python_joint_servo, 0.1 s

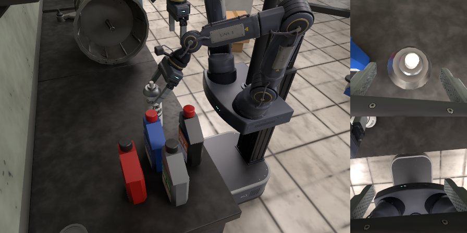R joints -53 27 -10 60 -10 107 42, 377 9 314, 0 0 -100, 0 -100 0, 110. L joints -37 10 -18 105 -38 39 34, 516 153 181, 61 -3 -79, -4 -100 0, 100. Torso joints 473. Camera 695 876 751, -24 -69 -69, -94 34 0
right.servo_j([-0.924, 0.470, -0.177, 1.055, -0.178, 1.863, 0.726])
right.gripper.move(0.110)
left.servo_j([-0.647, 0.172, -0.321, 1.830, -0.660, 0.689, 0.601])
left.gripper.move(0.100)
torso.move(0.473)

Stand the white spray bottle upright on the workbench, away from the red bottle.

left.servo_j([-0.672, 0.077, -0.298, 1.820, -0.644, 0.799, 0.560])
